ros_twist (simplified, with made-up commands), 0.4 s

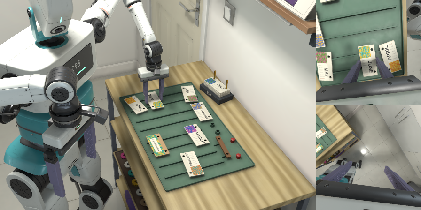R 372 -347 405, 0 0 -100, 0 -100 0, 128. L 207 459 27, 0 0 -100, -72 -69 0, 57. Base. Camera 837 -897 1149, -32 72 -61, 91 41 0

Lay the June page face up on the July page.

right_twist: {linear: {x: 0.000, y: 0.000, z: 0.000}, angular: {x: 0.00, y: 0.00, z: 0.00}}
right_gripper: {position: 0.128}
left_twist: {linear: {x: 0.070, y: 0.056, z: 0.084}, angular: {x: 0.00, y: 0.00, z: -0.88}}
left_gripper: {position: 0.052}
cmd_vel: {linear: {x: 0.000, y: 0.000}, angular: {z: 0.000}}
